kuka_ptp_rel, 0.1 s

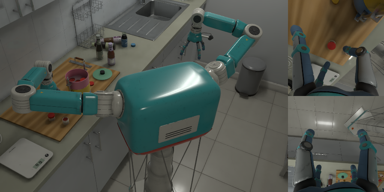R joints 81 88 -56 120 111 -100 -37, 361 -343 300, 0 -1 -100, 0 100 -1, 126, tips 0 -73 123, 72 0 123, 0 72 123, -72 0 123. L joints 56 91 -62 104 -84 80 -37, 404 476 143, -1 0 -100, 45 -89 -1, 50, tips 0 32 123, 93 0 111, 0 -32 123, -96 0 109. Torso joints 522. Base. Camera -819 470 1167, 69 -30 -66, -38 -92 2

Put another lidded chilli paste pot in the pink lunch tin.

R: PTP_REL {A1 -0.02, A2 0.00, A3 -0.02, A4 -0.07, A5 -0.02, A6 0.00, A7 -0.08}
L: PTP_REL {A1 -1.16, A2 -0.66, A3 -0.54, A4 -1.03, A5 -0.68, A6 -1.18, A7 -1.30}
